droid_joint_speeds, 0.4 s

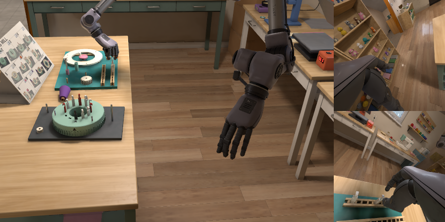R joints -29 60 77 99 -82 -136, 128 -552 120, -3 4 -100, -33 94 5, 7, tips 15 30 124, 22 62 125, 5 43 74, -11 40 66, -27 38 59. L joints 24 25 91 24 -78 0, 592 424 327, 0 0 -100, -100 0 0, 96, tips 15 12 123, 26 -105 124, 5 -106 125, -16 -106 122, -40 -102 103. Torso joints 787. Base. Camera 1349 761 947, -67 -51 -55, -62 78 3

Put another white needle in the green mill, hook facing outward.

[0.29, -0.30, -0.30, -0.36, -0.15, -0.12, 0.92, 0.000, 0.000, 0.000, 0.000, 0.000, 0.000, 0.000, 0.000, 0.000, 0.000, 0.000, 0.000, 0.000, 0.000, 0.000, 0.00, 0.00, 0.00, 0.00, 0.00, 0.00, 0.00, 0.000, 0.000, 0.000, 0.000, 0.000, 0.000, 0.000, 0.000, 0.000, 0.000, 0.000, 0.000, 0.000, 0.000, 0.000, 0.000, 0.000, 0.000, 0.000]
